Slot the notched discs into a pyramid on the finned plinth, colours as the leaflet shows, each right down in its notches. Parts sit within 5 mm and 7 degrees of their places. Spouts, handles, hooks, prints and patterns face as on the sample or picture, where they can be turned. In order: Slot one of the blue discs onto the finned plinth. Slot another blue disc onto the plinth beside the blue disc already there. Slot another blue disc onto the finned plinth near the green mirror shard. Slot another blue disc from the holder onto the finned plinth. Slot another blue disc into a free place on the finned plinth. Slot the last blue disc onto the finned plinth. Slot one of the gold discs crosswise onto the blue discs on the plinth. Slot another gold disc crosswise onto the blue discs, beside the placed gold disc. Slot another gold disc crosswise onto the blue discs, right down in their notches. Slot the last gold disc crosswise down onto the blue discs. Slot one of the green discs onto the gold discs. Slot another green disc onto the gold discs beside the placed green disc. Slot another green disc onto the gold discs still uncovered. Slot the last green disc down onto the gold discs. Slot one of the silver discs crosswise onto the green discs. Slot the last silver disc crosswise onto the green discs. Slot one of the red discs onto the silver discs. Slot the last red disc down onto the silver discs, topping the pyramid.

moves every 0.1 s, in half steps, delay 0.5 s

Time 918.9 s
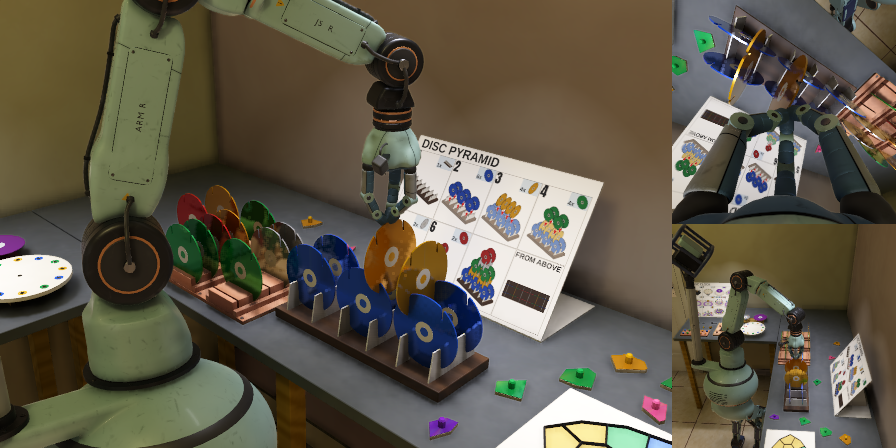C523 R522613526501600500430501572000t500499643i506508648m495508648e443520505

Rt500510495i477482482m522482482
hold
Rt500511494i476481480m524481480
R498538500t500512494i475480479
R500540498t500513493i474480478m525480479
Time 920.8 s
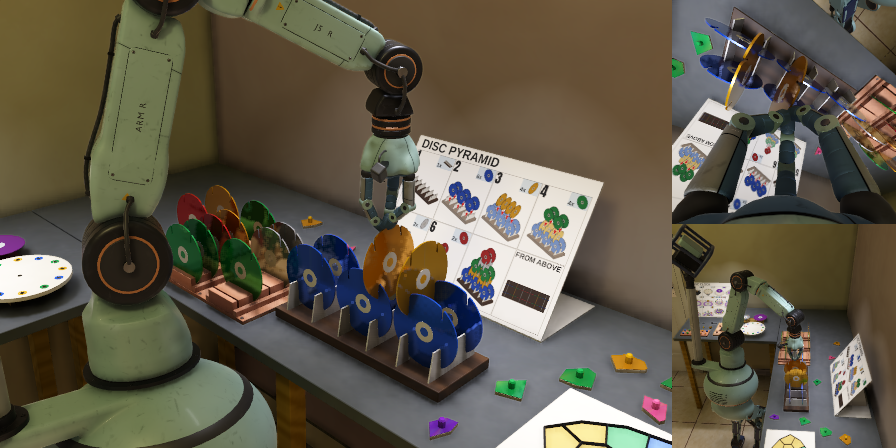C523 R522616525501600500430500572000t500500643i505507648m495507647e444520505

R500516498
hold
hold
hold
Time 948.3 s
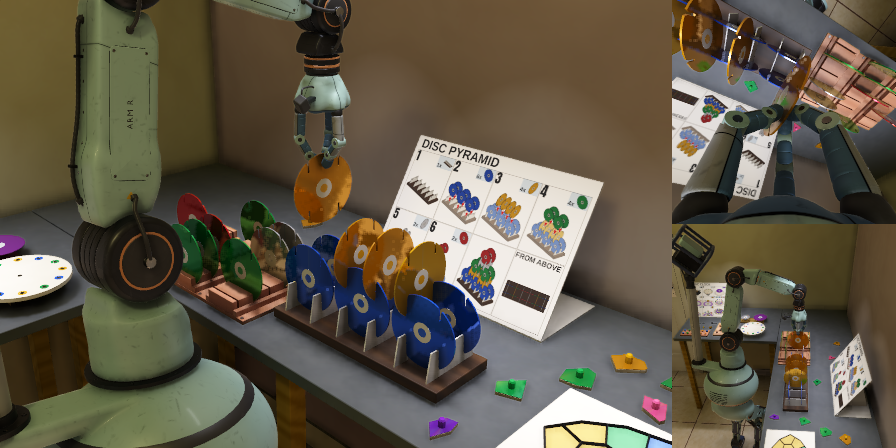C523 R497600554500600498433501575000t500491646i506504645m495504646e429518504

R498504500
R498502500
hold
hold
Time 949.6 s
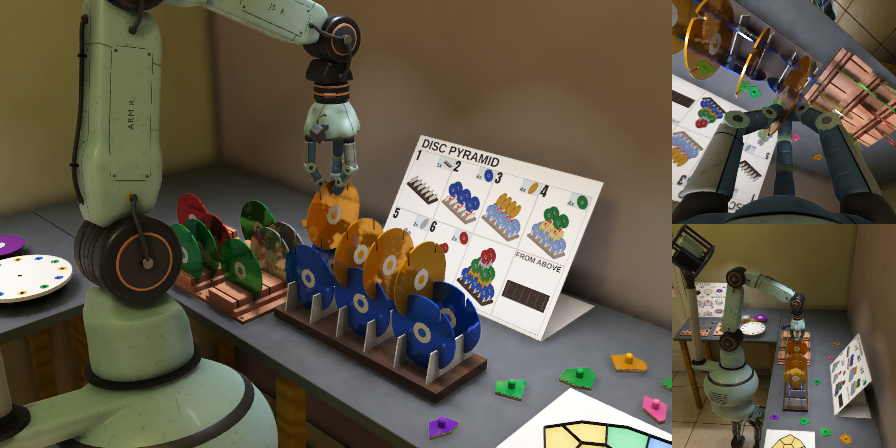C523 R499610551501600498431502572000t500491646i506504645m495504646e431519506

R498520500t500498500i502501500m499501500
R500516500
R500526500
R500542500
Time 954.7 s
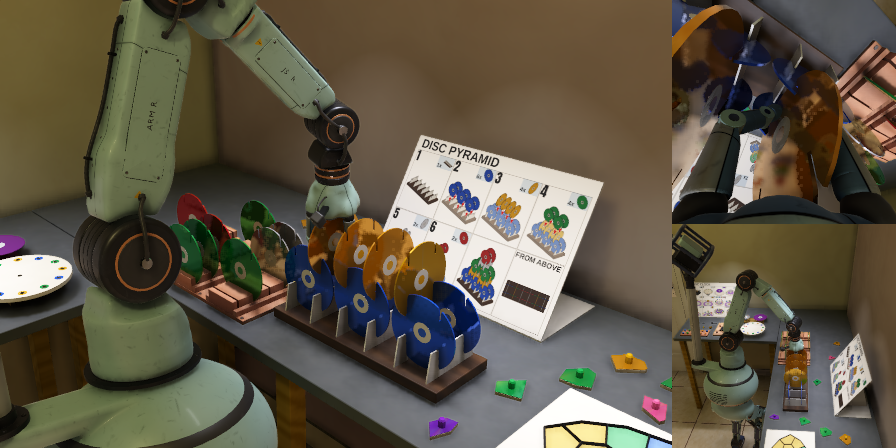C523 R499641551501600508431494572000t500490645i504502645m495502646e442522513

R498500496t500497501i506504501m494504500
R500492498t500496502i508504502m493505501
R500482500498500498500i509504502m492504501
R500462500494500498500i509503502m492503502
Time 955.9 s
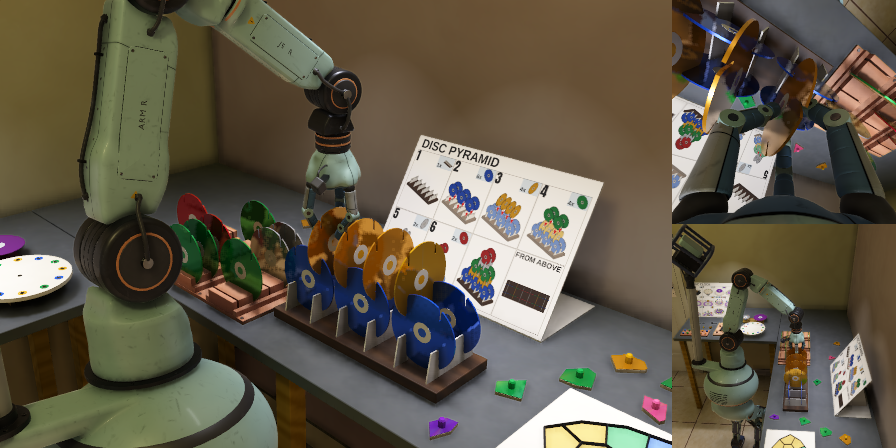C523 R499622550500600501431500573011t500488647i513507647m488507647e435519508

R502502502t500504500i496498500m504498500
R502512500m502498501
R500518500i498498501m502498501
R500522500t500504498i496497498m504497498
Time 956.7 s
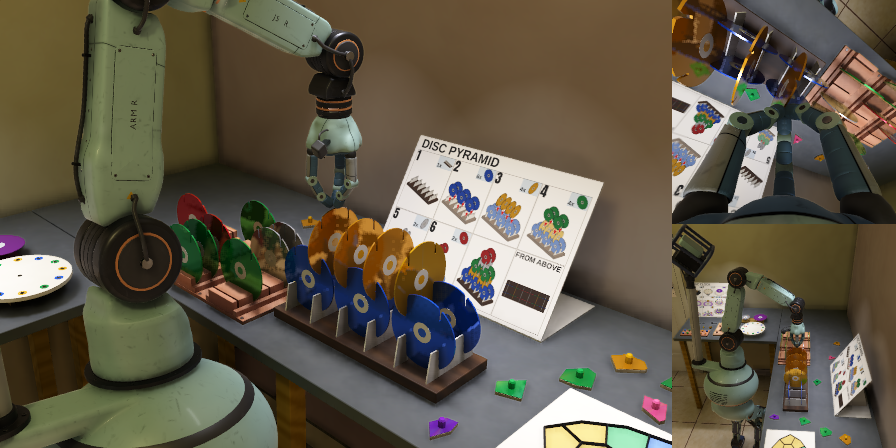C523 R499615550500600500431500572000t500493648i508505647m493504647e432519506

R500528498
hold
hold
R498518498
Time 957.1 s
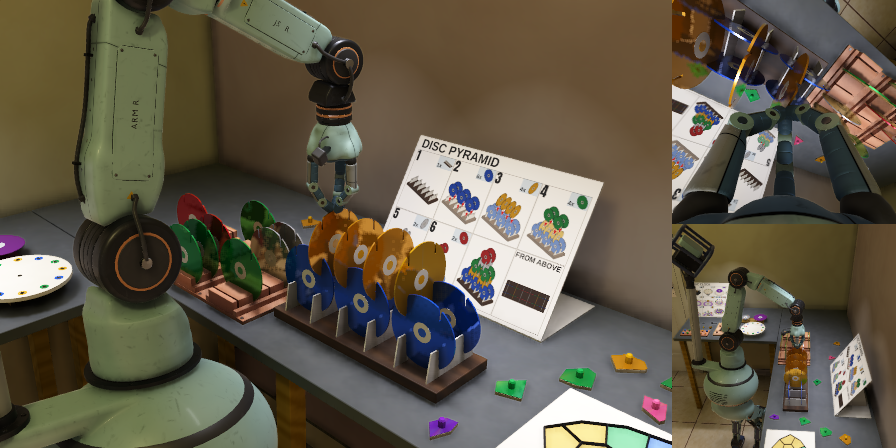C523 R500617550501600501431500572000t500496645i506506646m494505647e433519507

R498508498
R498498498
R498488498
R500482500t500500499i497496497m504496497
R498482500500502500500t500492500i504501499m496501499
R486484505500512500500t500488501i508504500m491504500
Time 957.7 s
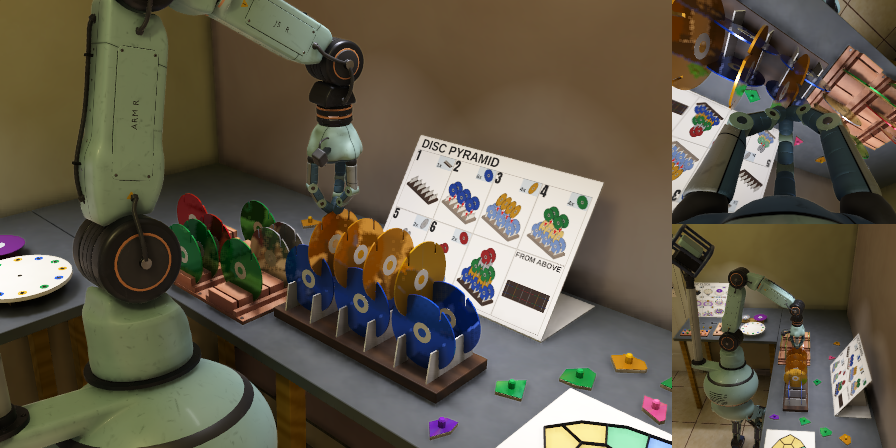C523 R500617550501600501431500572000t500495646i506506646m494506647e433519507

R473486512500520500500t500489501i508505501
R463492515500530502500i506504501
R461500515500536502500
R461506515500538502500m499501500
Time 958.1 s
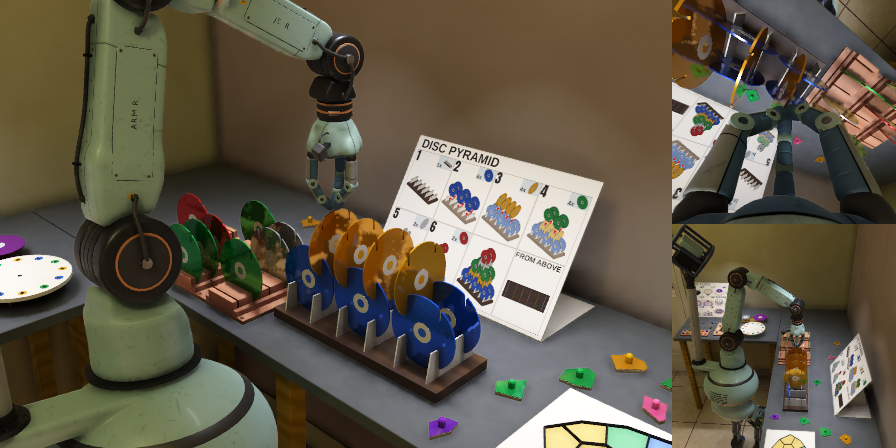C523 R500614550500600500431500573000t500494646i507504646m494504647e432519506

R461510515500538504500
R461512517500538504500
R461512517500538502500
R463514515500538502500
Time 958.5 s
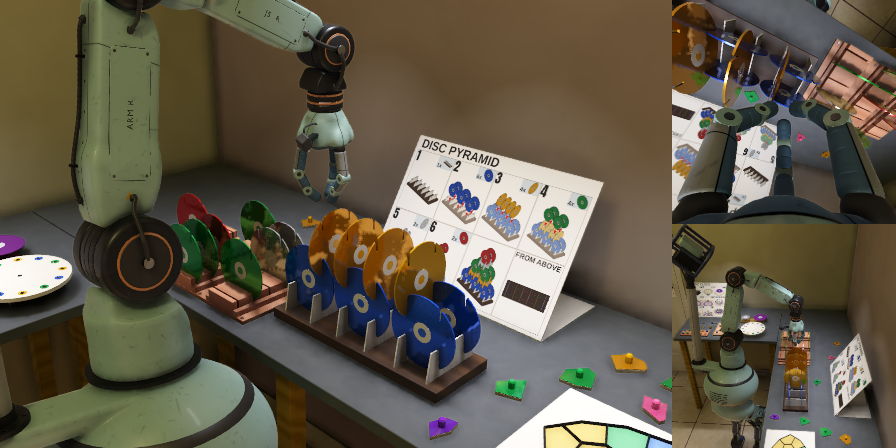C523 R492612553499600500448500586018t500482647i515509646m485508646e428518504

R463514515500538502500
R463516515500538502500
R463516515500538502500
R463516515500540502500
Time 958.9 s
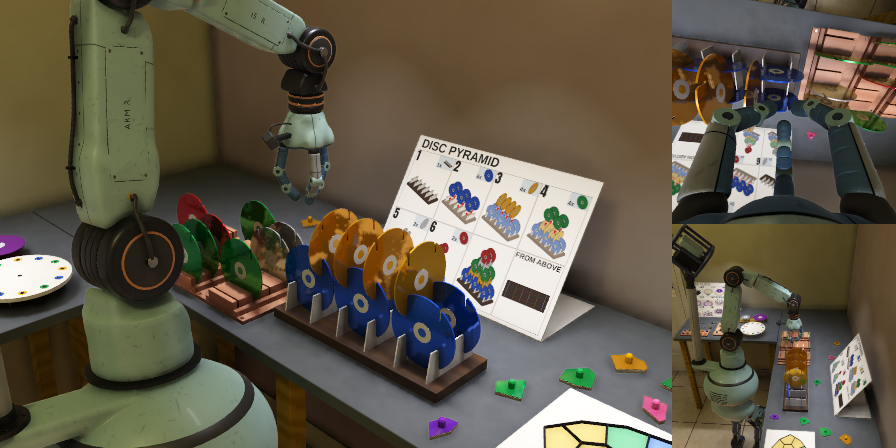C523 R484615556498600500475499597019t500482647i515509646m485509646e426518503

R463518513500538504500
R463520515500538504500
R465520515500538502500
R465522513500540502500
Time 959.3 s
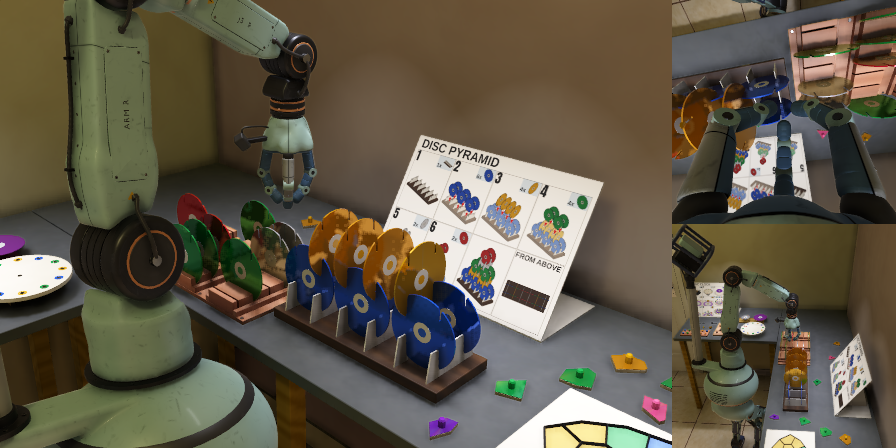C523 R476618560497600500504500600019t500482647i515509646m485509646e424518502

R465522513502538502500
R465524515502538502500
R467526515500538502500
R471528512500538504500
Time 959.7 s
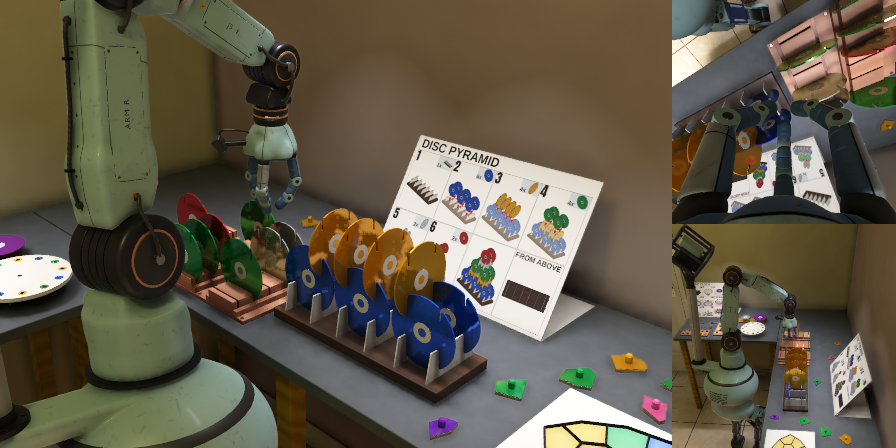C523 R468622563495600501529501596019t500482647i515509646m485509646e424518502

R475530510500536504500
R482530505500524502500
R490528503500510500500
R496518500
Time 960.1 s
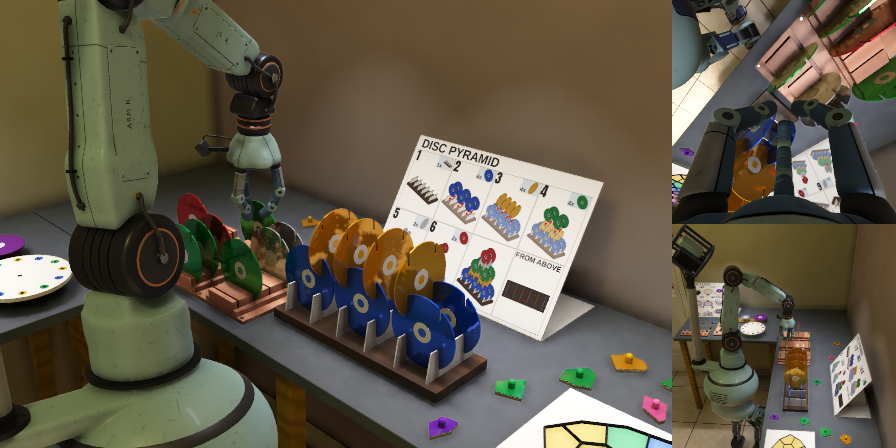C523 R461627565495600502556501583019t500482647i515509646m485509646e423518503

R500510502
hold
hold
hold
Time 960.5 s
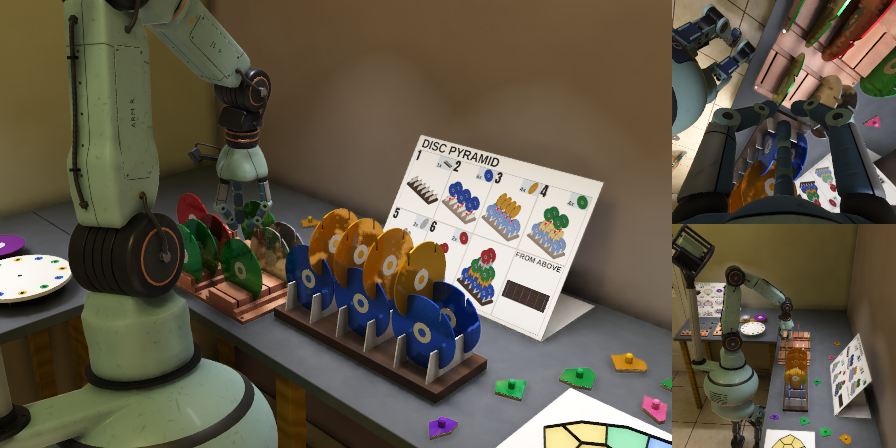C523 R456633567494600503572502569019t500482647i515509646m485509646e424519506

R502510500
R502520500t500505500i496498500m504498500
R502530500
R500536500502500500500t500505500i496498500m504498500
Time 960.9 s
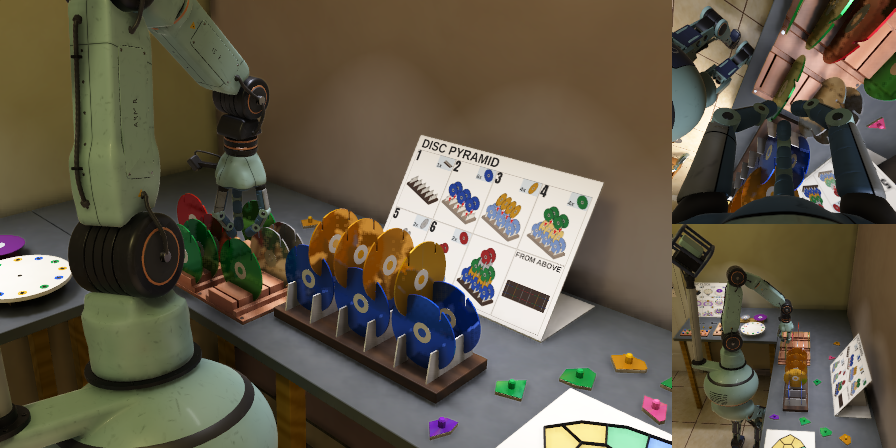C523 R456635568494600503572502569019t500482647i515509646m485509646e425519507

R500532500t500505500i496497500m504497500
R500520500t500505500i496497500m504497500
R500510500t500505500i496497500m504497500
Rt500500499i495497500m500499500
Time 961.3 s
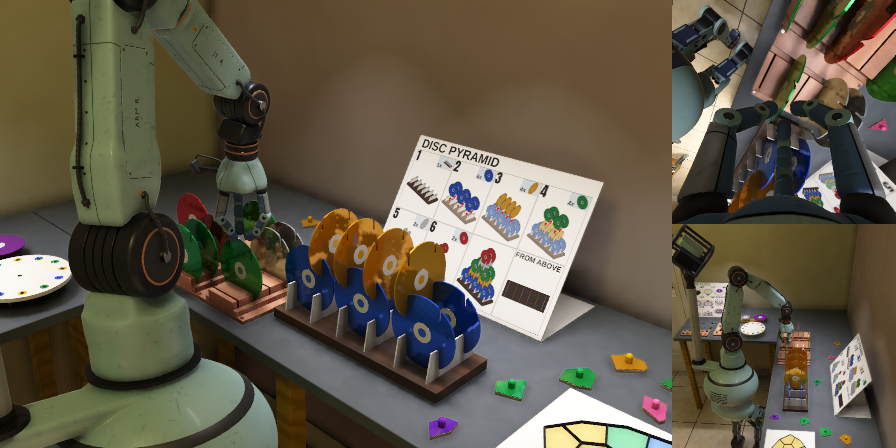C523 R456639568494600503572502569014t500486647i513508647m487508647e426519510

Rt500499499
Rt500503499i498498499m502498499
Rt500513495i490493493m513493493
Rt500520490i480488484m522487485
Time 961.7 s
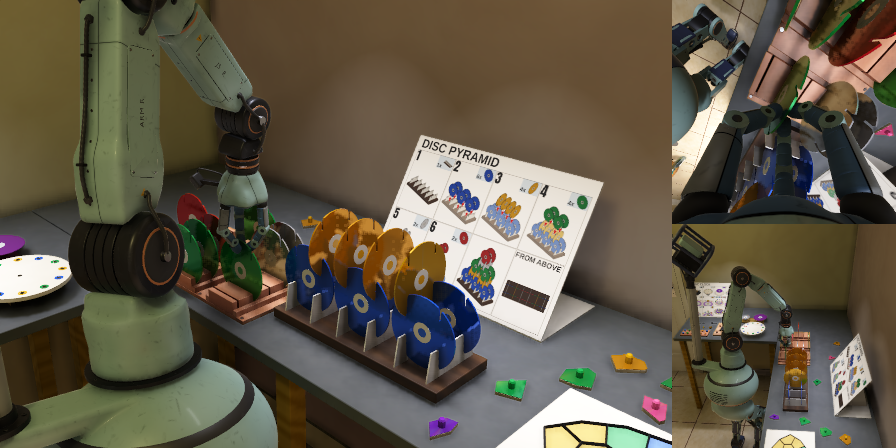C523 R456644568494600504572501569005t500490647i509506647m491505647e428520513

Rt500524485i474484477m526484478
Rm524484479
Rm524484480
R500492500i476484479
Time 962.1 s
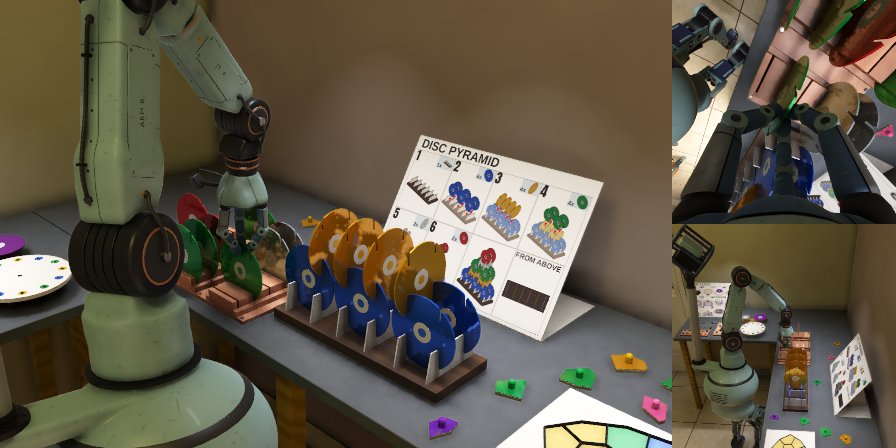C523 R456644568494600504572501569002t500490647i507505647m493505646e428520513

R500482500
R500468500
R502452500
R502434500
R504420498
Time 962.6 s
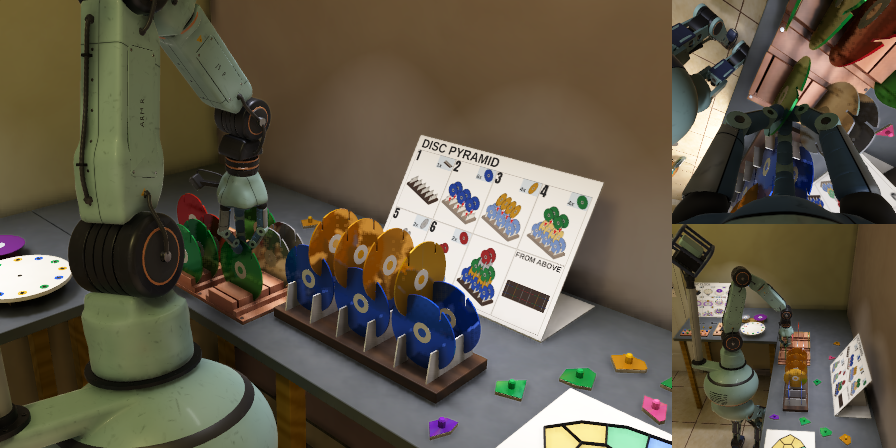C523 R456644568494600504572502569000t500492646i505505646m495504645e427520512

R511410493498500500500i475484479m525484480
R523404488
R537406481498500498500
R550412474
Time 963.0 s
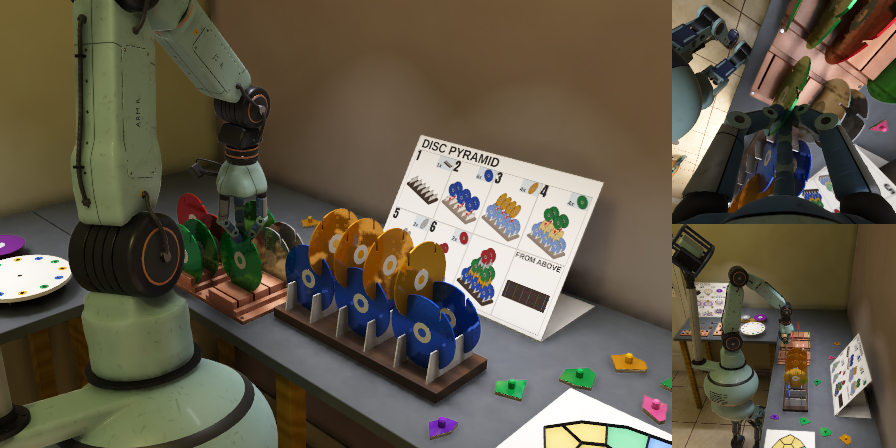C523 R456635568494600504572501569000t500492646i505505646m495504645e424518505

R560420469496500498500
R569428464
R577438460m524484479
R581446457498498498500
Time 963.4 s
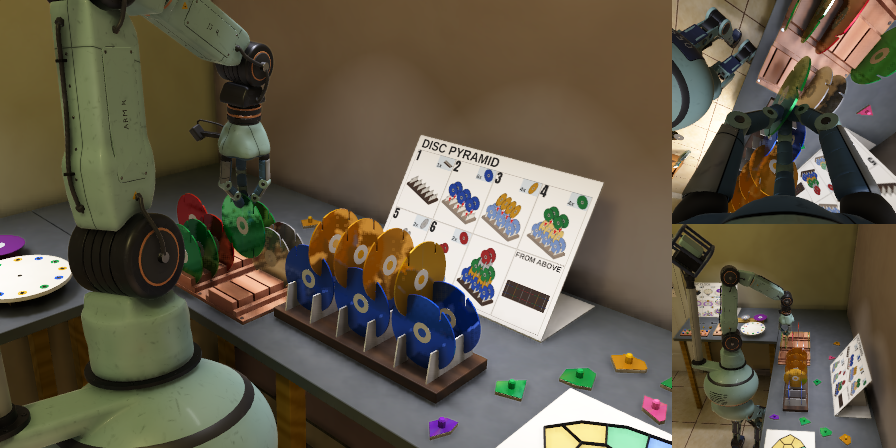C523 R460615566494600504572502569000t500492646i505504646m495504646e419517496

R585454455
R588460453496500498500
R590468452496500498500
R590474452
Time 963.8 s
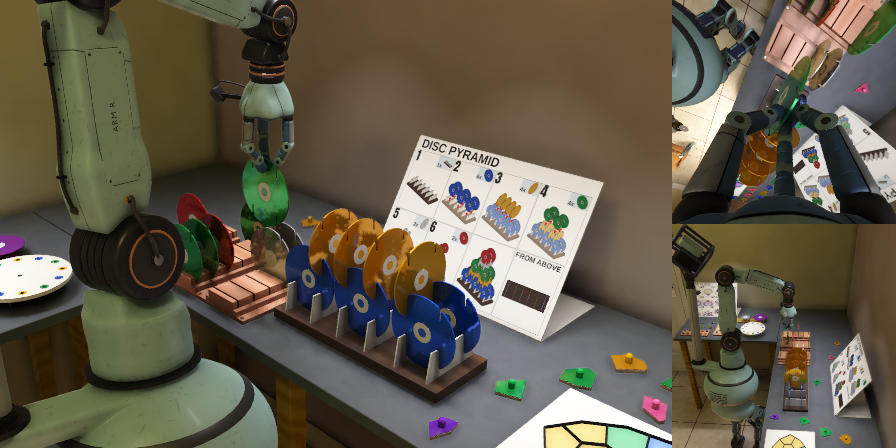C523 R474598559495600503572502569000t500492646i505504646m495504646e418517496

R592478452498500498500
R594484450498498496500
R594490450
R592494450496500498500
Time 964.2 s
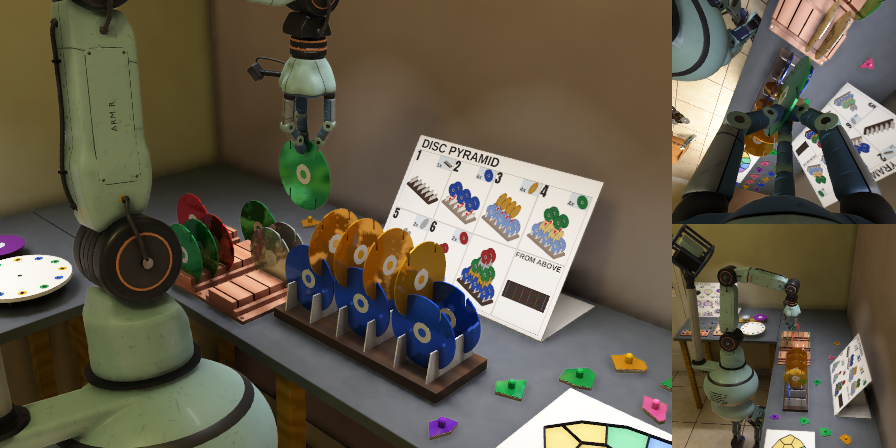C523 R492588548495600502572502570000t500492646i505504646m495504646e424517500

R585502455496500498500
R575510462
R558516469
R542520478
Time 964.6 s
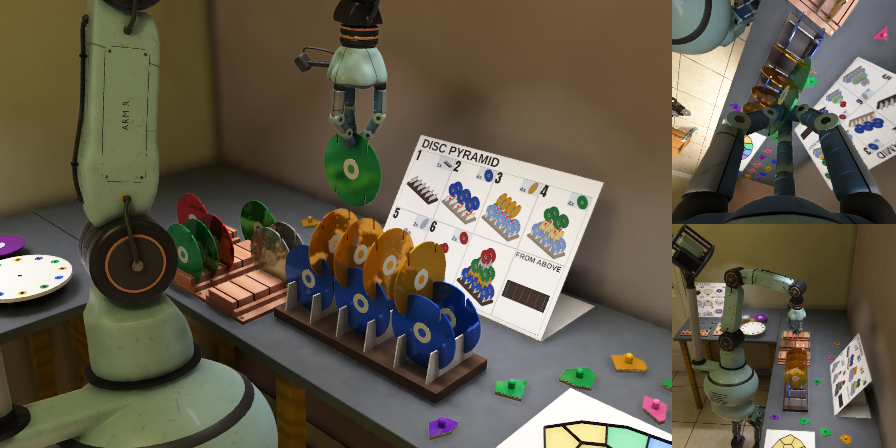C523 R512584538496600501571502570000t500492646i505504646m495504646e437519504

R521522488
R508522495
R500516500
R498510500500500498500
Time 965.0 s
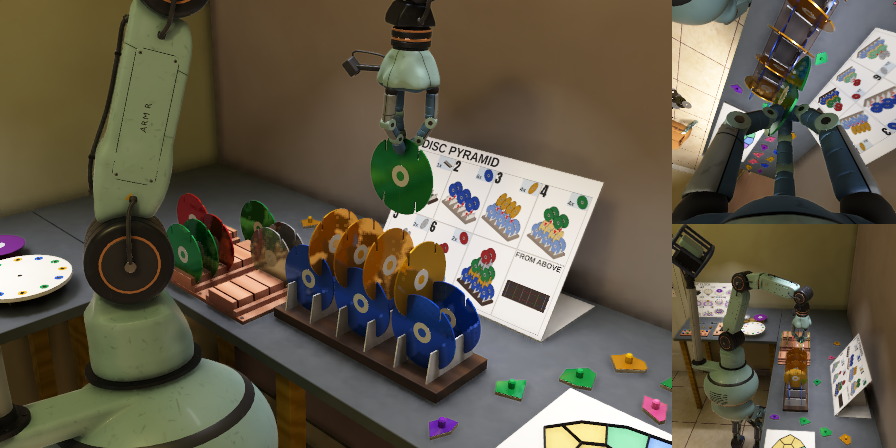C523 R530585529497600499571503570000t500492646i505504646m495504646e450521505

R500504500
hold
hold
hold
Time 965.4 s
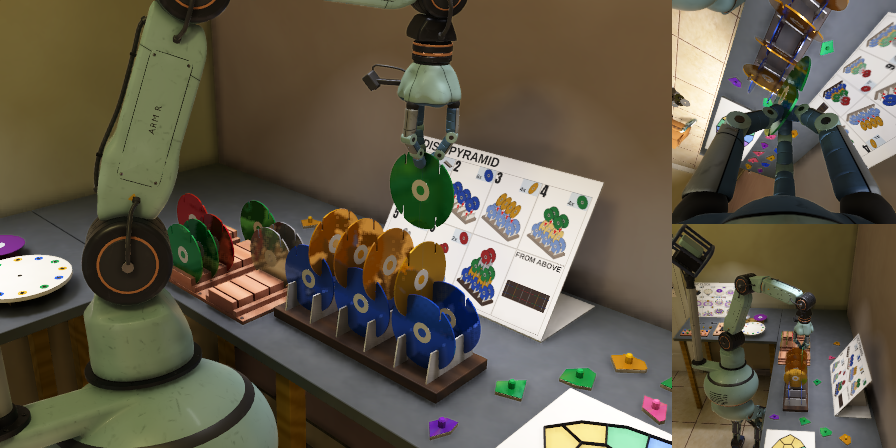C523 R534589526497600499571503570000t500492646i505504646m495504646e452522505

hold
R498504504498504500500
R497510506498506498500
R496520504498506498500
R496526502
R500526502
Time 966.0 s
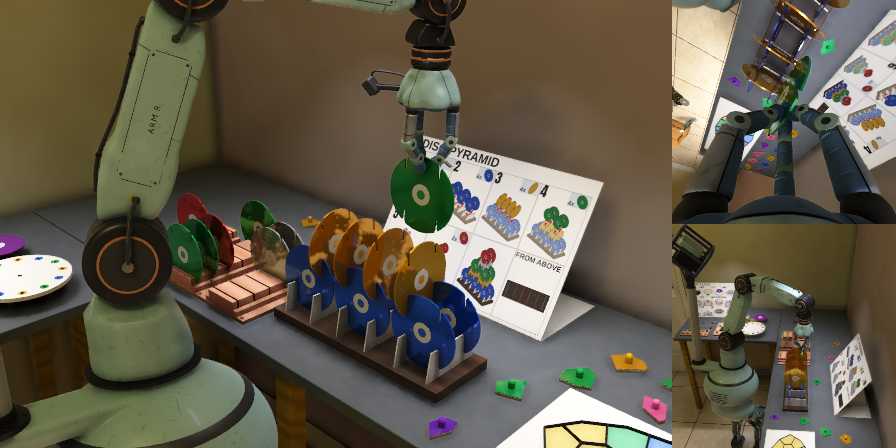C523 R534590526498600499571502570000t500492646i505504646m495504646e452522505

R500522500t500517490i481488485m519488485
R500514500t500506497i493496496m507496496
R500508500t500499500i501500500m499500500
R500510500t500497500i502501500m498501500
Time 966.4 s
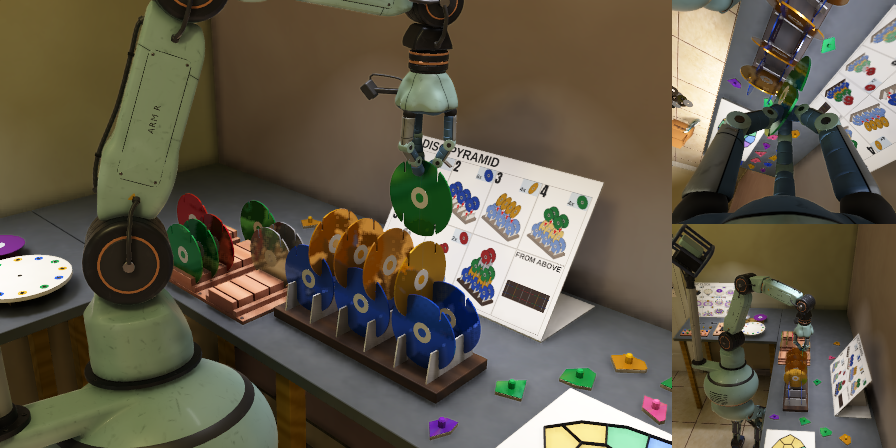C523 R534593527499600498574503568000t500492646i505504646m495504646e451522506

R500516500
R500530500
R500542500
R500554500502500500500
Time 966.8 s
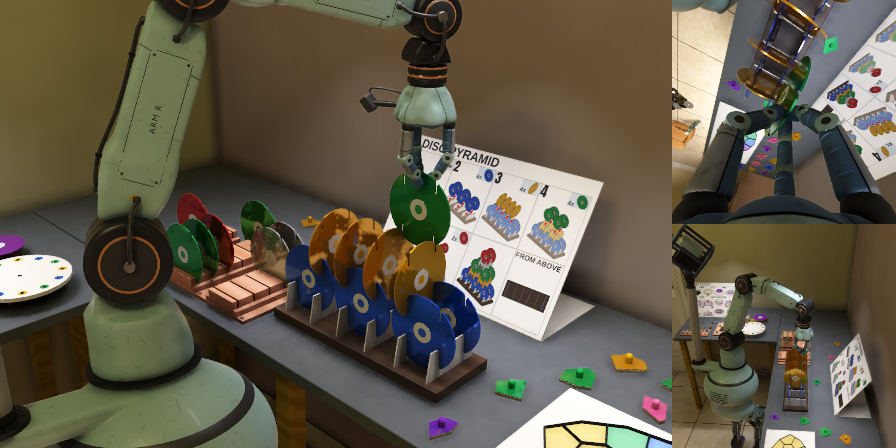C523 R534597527499600498574502568000t500491647i506505646m494505646e452522506

R500560500t500505500i499498500m502497500
R500552500502500498500i501499500m502497501
R500538500t500500499m503497501
R500522500t500501499i500499500m502497500
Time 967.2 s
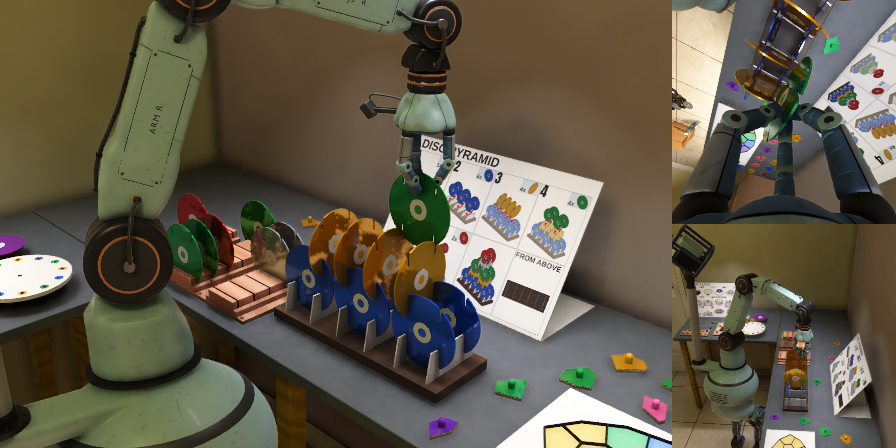C523 R534603527499600498574503567005t500489647i508506646m492506646e453522506

R500512500t500510495i489492494m509492493
Rt500519490i479487485m519487484
Rt500524485i473484478m525484477
Rt500523486i475485479m524484478
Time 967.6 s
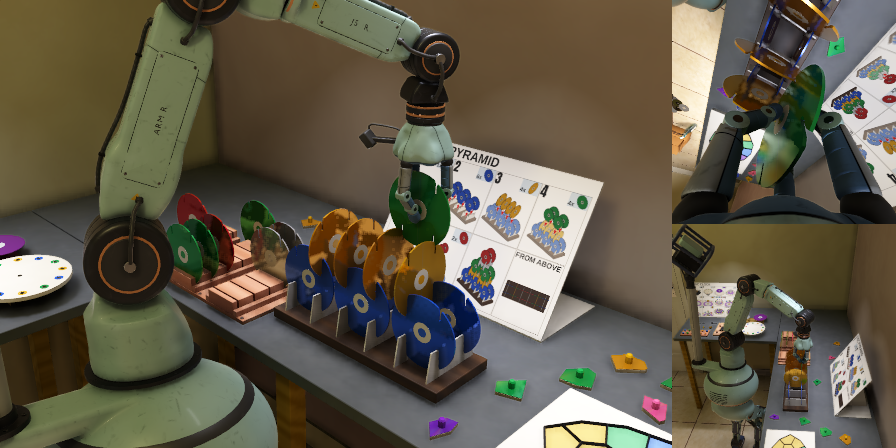C523 R534613527499600499574501567003t500490648i508506647m493506647e455523507

Rt500522486m524484479
Rm523484480
hold
hold
